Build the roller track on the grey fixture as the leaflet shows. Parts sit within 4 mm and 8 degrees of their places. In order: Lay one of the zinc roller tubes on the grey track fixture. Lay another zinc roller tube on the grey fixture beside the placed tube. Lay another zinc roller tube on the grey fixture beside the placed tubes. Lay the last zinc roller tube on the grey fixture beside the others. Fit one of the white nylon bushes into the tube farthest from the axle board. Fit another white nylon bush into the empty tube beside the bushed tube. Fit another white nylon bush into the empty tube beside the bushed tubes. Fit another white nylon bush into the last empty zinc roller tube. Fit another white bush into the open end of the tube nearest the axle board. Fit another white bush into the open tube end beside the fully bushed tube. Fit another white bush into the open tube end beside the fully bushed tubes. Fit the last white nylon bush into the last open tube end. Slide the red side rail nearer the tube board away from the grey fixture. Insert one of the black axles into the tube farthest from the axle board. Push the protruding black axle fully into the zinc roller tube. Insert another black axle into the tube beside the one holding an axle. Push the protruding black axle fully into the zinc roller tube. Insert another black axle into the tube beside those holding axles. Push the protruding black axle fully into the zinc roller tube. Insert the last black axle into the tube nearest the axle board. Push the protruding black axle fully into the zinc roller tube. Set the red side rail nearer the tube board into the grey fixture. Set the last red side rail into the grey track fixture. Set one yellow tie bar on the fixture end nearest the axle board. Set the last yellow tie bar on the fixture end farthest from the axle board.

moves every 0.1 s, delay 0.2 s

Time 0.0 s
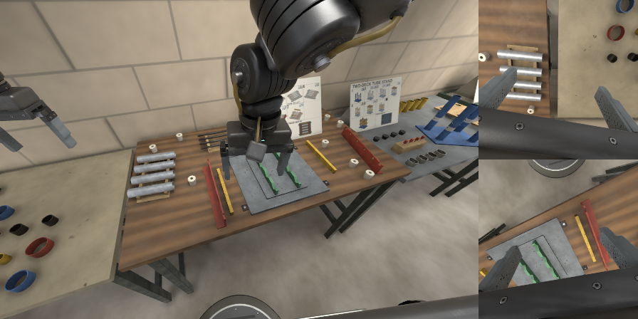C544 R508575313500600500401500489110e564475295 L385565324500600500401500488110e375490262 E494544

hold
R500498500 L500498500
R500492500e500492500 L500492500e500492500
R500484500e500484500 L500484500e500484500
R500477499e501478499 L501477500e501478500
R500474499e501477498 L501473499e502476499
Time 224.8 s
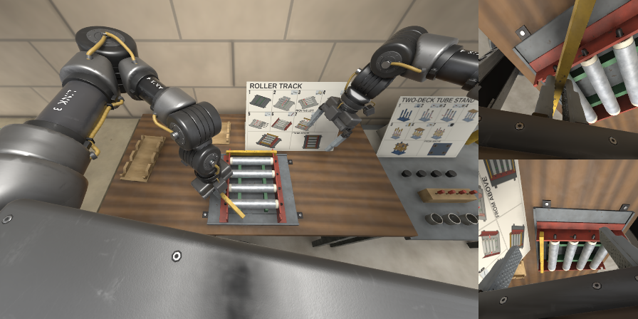C557 R569617349468594489532500405110e619538303 L487635300514599496564493576012e437546342 E510557

L523501488501482497500
L524500489501482497500
L524501488501482496500
L525503488501482495500
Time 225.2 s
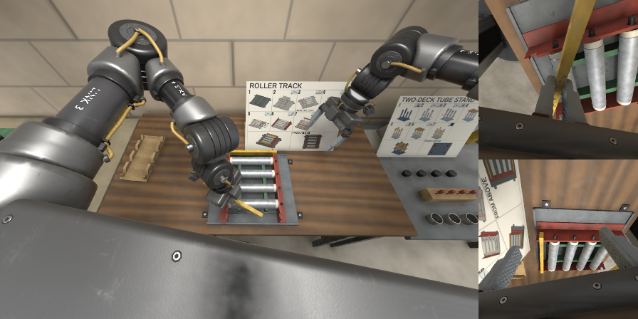C557 R569618349468594489532500405110e619538303 L497636296519598503542490590012e454545340 E510557

L524504488501482495500
L523506489500483496500
L521509490500485496500
L516511492500488496500
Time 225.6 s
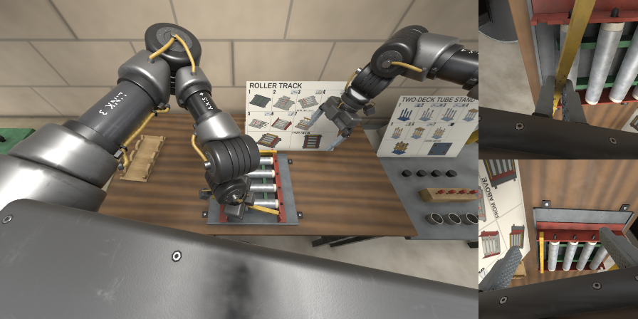C557 R569617349467594489532500405110e619538303 L507638292524597510516486598012e471547335 E510557

L510514495500492498500
L504515497500496499500
L501509499
hold
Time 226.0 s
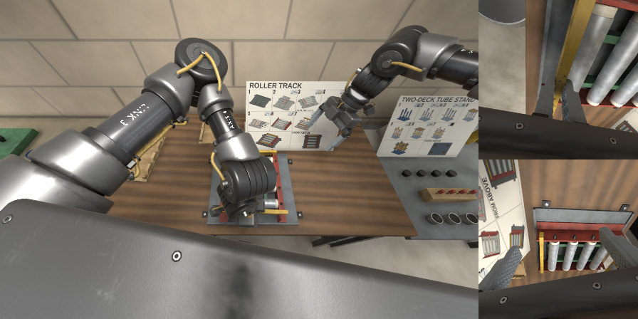C557 R569618349467594489532500405110e619538303 L513644289525596513500486599012e478553332 E510557

hold
L500499499
hold
L500500500
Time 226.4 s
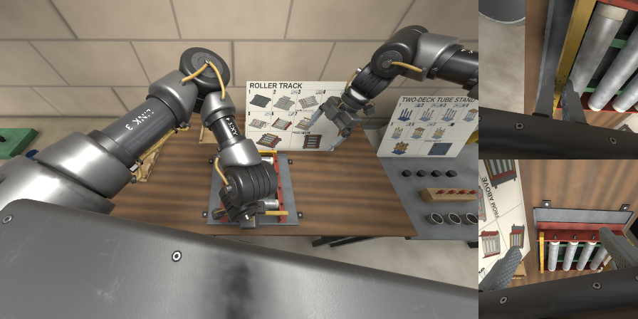C557 R569617349467594489532500405110e619538303 L513645289526596514500486599012e479554332 E510557

L500502500500499500500
L500503500
L499503500
L499502499
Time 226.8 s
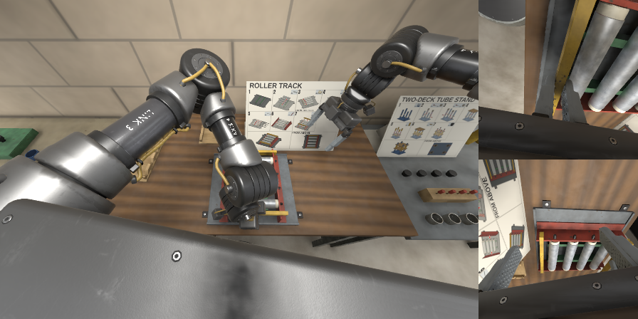C557 R569618349467594489531500405110e619538303 L513647289526596514499486599012e479555332 E510557

L500500498500500499500
L500500497
L500500497
L499500498497500500500
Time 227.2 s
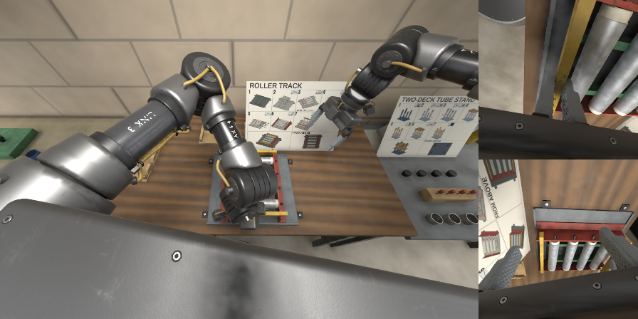C557 R569618349467594489531500405110e619538303 L513647288526596514499486599012e479557332 E510557

L500501498492500500500
L500503499490500500500
L499504499490499500500
L499504500493499500500
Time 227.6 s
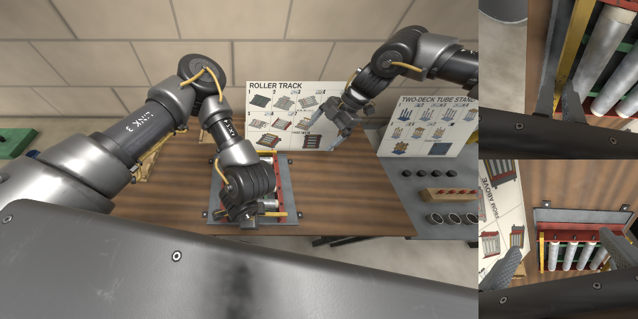C557 R569618349467594489531500405110e619538303 L513648288526596508499492600012e470560335 E510557

L500503499
L500501499
L498501499
hold
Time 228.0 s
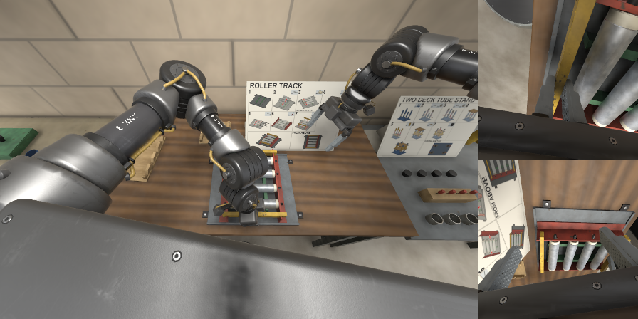C557 R569617349468594489531500405110e619538303 L513650289526597500499500600012e464563337 E510557

L497502499
L496502499
L495502499
hold
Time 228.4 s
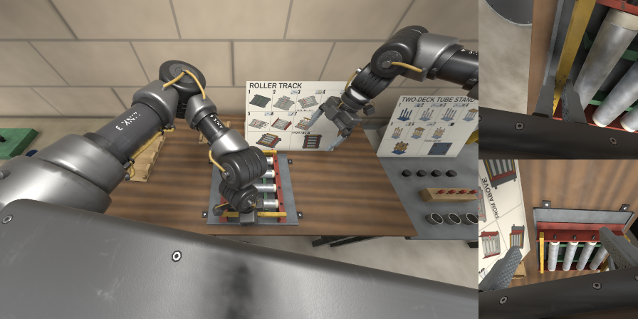C557 R569618349467594489531500405110e619538303 L513650289526597500499500600012e464563337 E510557

L499500500500500500500
L501500500
L502500500
L502500500
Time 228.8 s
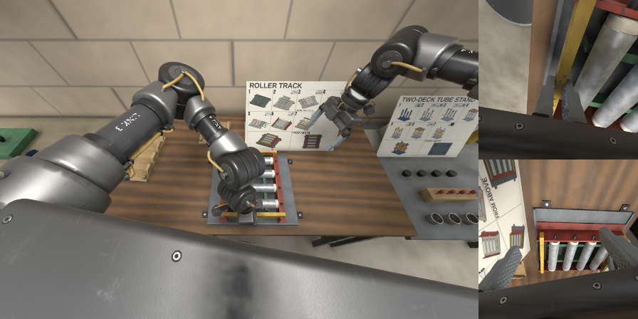C557 R569618349467594489532500405110e619538303 L512651288526596500499500600012e463564337 E510557

L500501500
L499502500
L499502500
L499502500
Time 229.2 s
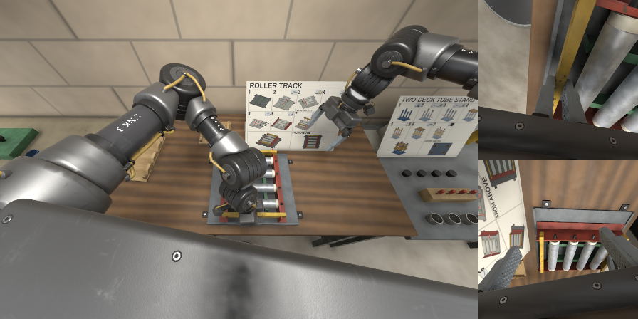C557 R569617349467594489532500405110e619538303 L513652289526597500499500600012e463565337 E510557

L499502500
hold
hold
hold
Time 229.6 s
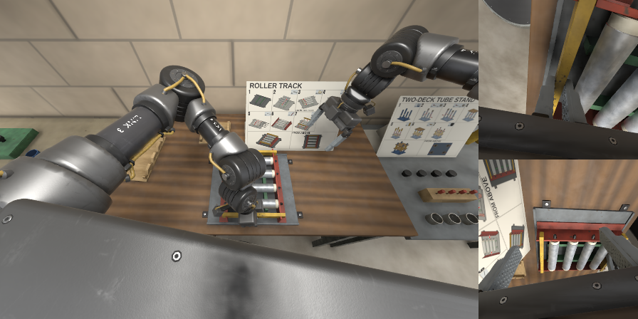C557 R569617349467594489532500405110e619538303 L513653289526597500499500600012e463565337 E510557

R500500500
L499503500500500500510
L499503500500500500508
hold
L500502500
L500498500
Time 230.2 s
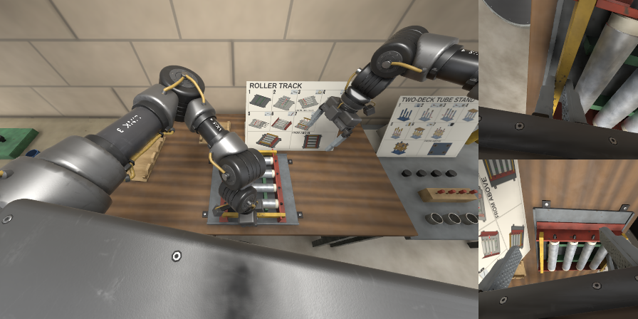C557 R569618349467594489532500405110e619539303 L513653289526597500499500600021e463566337 E510557

L500485500
L500472503500500500540e504469503
L500466515500500500540
L500466529500500500540
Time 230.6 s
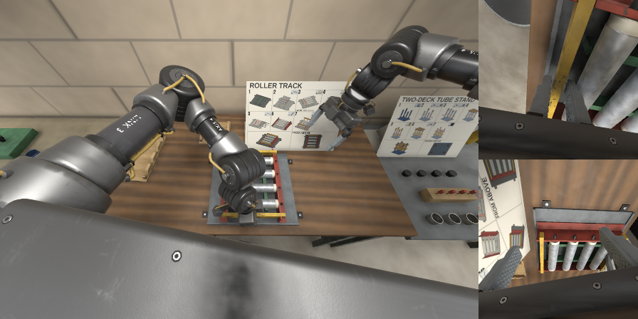C557 R569618349467594489531500405110e619538303 L513649289526596500499500600020e464560338 E510557

L500467540500500500540
L500468544500500500540
L500473539500500500540
L500478531500500500537
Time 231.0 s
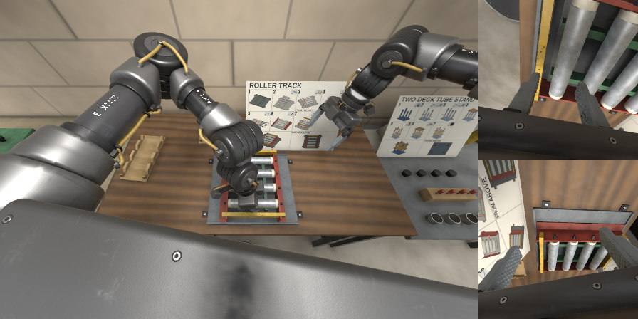C557 R569617349467594489531500405110e619538303 L513635301526597501499500600066e451546341 E510557

L501487517
L501495506
hold
hold
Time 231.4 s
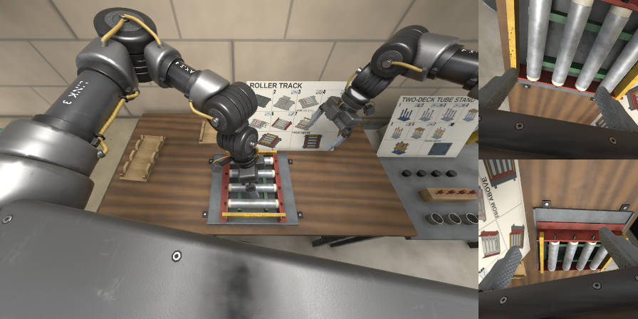C557 R569617349467594489532500405110e619538303 L513628312526597500499500600110e445541341 E510557

hold
hold
hold
hold
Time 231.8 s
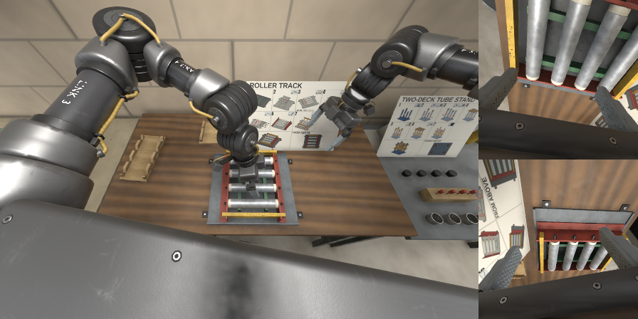C557 R569617349467594489531500405110e619538303 L513628312526597500499500600110e445541341 E510557

hold
hold
hold
hold
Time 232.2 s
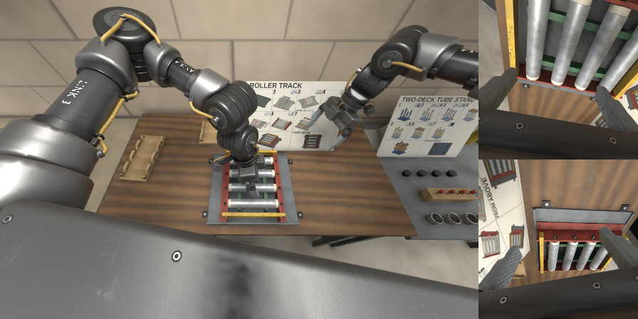C557 R569617349467594489531500405110e619538303 L512628312526597500499500600110e445541341 E510557

done
